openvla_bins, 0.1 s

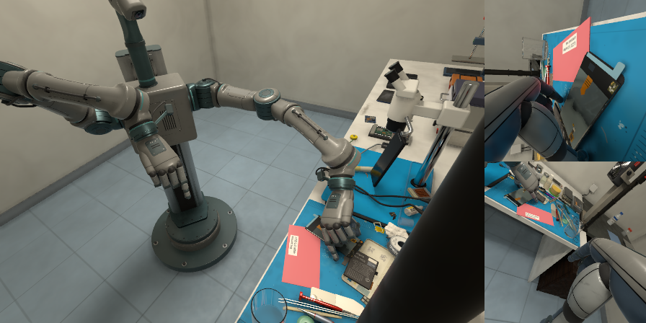R -168 57 625, 7 77 63, 64 45 -62, 65, tips 15 -10 122, 16 103 119, 6 37 87, -9 31 79, -18 32 71. L 261 206 616, 48 87 12, 74 -48 48, 53, tips 14 2 122, 15 -97 120, 6 -36 87, -9 -31 78, -18 -32 70. Camera 582, -7 -77 -63

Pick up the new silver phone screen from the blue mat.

128 128 128 128 128 128 179 128 128 128 128 128 128 128 128 128 128 128 128 128 128 128 128 127 128 128 128 128 143 125 127 128 128 128 128 128 128 128 128 128 128 128 128 128
